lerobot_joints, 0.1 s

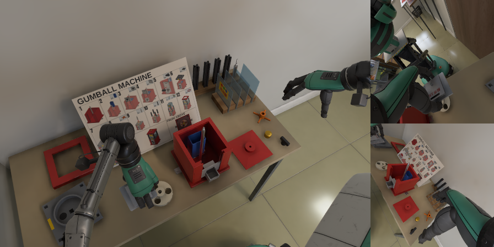R joints 98 92 -64 125 98 -73 11, 428 -300 318, 0 1 -100, 91 42 1, 96, tips 15 -12 123, 21 106 124, 4 106 125, -13 107 122, -28 104 102. L joints 109 45 -100 85 116 -106 -137, 487 228 187, 17 -1 -98, 98 3 17, 63, tips 15 -8 124, 24 -86 126, 6 -86 125, -10 -42 56, -22 -41 51. Torso joints 206. Base. Camera 198 247 925, 48 -29 -83, -50 -86 1
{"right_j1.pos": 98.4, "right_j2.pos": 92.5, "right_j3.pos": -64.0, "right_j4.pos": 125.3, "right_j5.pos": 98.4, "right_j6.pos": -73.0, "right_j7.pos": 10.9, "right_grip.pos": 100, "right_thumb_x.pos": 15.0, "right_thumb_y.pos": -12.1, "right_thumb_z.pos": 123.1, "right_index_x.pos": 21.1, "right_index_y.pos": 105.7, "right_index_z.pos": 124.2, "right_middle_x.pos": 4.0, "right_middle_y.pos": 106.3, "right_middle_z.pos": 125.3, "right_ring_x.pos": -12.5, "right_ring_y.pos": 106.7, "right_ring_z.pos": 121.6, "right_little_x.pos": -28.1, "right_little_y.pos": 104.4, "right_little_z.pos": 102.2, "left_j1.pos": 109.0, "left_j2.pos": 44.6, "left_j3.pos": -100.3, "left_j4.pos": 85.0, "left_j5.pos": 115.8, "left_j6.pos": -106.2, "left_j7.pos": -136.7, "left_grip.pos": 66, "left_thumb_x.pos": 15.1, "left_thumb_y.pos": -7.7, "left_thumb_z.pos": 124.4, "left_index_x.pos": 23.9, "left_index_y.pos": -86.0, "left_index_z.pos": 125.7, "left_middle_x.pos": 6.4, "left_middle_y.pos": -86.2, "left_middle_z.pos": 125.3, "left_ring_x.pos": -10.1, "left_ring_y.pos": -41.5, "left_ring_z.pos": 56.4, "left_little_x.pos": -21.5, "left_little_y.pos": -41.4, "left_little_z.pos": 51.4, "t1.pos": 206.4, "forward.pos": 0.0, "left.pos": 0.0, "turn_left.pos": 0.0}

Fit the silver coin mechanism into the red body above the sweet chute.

{"right_j1.pos": 98.4, "right_j2.pos": 92.6, "right_j3.pos": -64.0, "right_j4.pos": 125.4, "right_j5.pos": 98.4, "right_j6.pos": -72.9, "right_j7.pos": 10.9, "right_grip.pos": 100, "right_thumb_x.pos": 14.9, "right_thumb_y.pos": -12.0, "right_thumb_z.pos": 123.1, "right_index_x.pos": 21.1, "right_index_y.pos": 105.6, "right_index_z.pos": 124.3, "right_middle_x.pos": 3.9, "right_middle_y.pos": 106.3, "right_middle_z.pos": 125.3, "right_ring_x.pos": -12.6, "right_ring_y.pos": 106.7, "right_ring_z.pos": 121.6, "right_little_x.pos": -28.2, "right_little_y.pos": 104.3, "right_little_z.pos": 102.2, "left_j1.pos": 112.3, "left_j2.pos": 44.8, "left_j3.pos": -98.2, "left_j4.pos": 96.1, "left_j5.pos": 112.3, "left_j6.pos": -98.3, "left_j7.pos": -128.0, "left_grip.pos": 50, "left_thumb_x.pos": 16.4, "left_thumb_y.pos": -37.4, "left_thumb_z.pos": 120.7, "left_index_x.pos": 22.8, "left_index_y.pos": -71.4, "left_index_z.pos": 124.7, "left_middle_x.pos": 5.4, "left_middle_y.pos": -68.9, "left_middle_z.pos": 122.2, "left_ring_x.pos": -10.2, "left_ring_y.pos": -42.6, "left_ring_z.pos": 55.8, "left_little_x.pos": -21.0, "left_little_y.pos": -41.0, "left_little_z.pos": 51.6, "t1.pos": 206.7, "forward.pos": 0.0, "left.pos": 0.0, "turn_left.pos": 0.0}
